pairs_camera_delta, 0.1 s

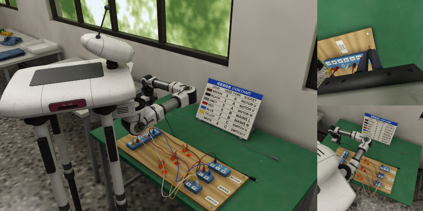R -55 36 1893, 8 89 45, 73 -36 58, 12. Base. Camera 1080, -5 -88 -48

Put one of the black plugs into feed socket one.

position x=+7 y=+0 z=-25 rotation rx=-7.6 ry=+3.7 rz=-6.2 grip=-12 | base forward=+0 left=+0 turn_left=+0.0
